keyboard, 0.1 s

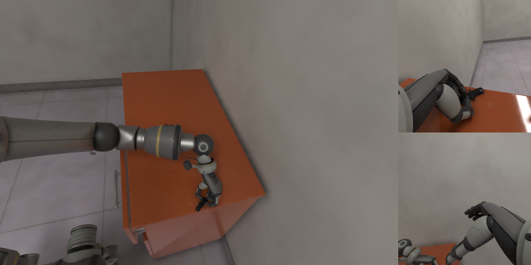R 77 416 -11, 16 35 92, 91 -41 0, 81, tips 13 -10 103, 18 89 104, 3 90 105, -11 90 102, -24 88 86. L 97 649 239, -28 88 -38, -80 0 60, 6, tips 15 -25 91, 15 -49 92, 5 -36 62, -8 -34 56, -18 -33 50. Camera 647, 9 76 64, 99 -12 0

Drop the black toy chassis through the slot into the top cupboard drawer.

L> x6 middle 0 0 -1 little 1 0 -1
